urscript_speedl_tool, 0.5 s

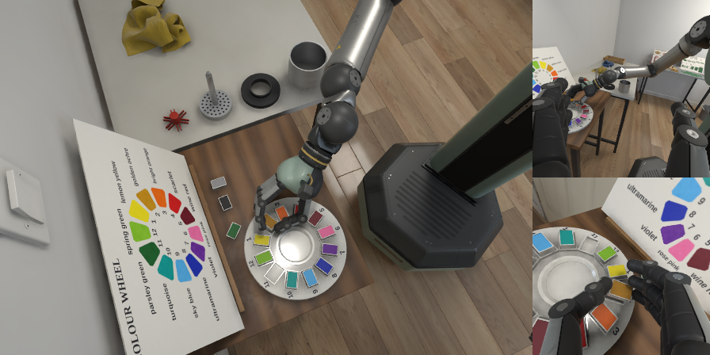R 8 688 179, -51 59 -63, -86 -38 34, 19, tips 0 -21 144, 23 16 146, 0 16 146, -23 20 147. L 384 422 10, -54 7 84, 83 -10 54, 126, tips 0 76 145, 23 -74 147, 0 -74 147, -23 -74 147. Camera 748, 0 93 37, 100 0 0

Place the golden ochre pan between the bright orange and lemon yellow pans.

speedl(in_tool([-0.021, -0.011, 0.017, 0.00, -0.01, -0.03]), a=5) # right
rq_move(221) # right
set_thumb([0.000, 0.000, 0.000]) # right
set_index([0.000, 0.000, 0.000]) # right
set_middle([0.000, 0.000, 0.000]) # right
set_ring([0.000, 0.000, 0.000]) # right
speedl(in_tool([0.000, 0.000, 0.000, 0.00, 0.00, 0.00]), a=5) # left
rq_move(0) # left
set_thumb([0.000, 0.000, 0.000]) # left
set_index([0.000, 0.000, 0.000]) # left
set_middle([0.000, 0.000, 0.000]) # left
set_ring([0.000, 0.000, 0.000]) # left
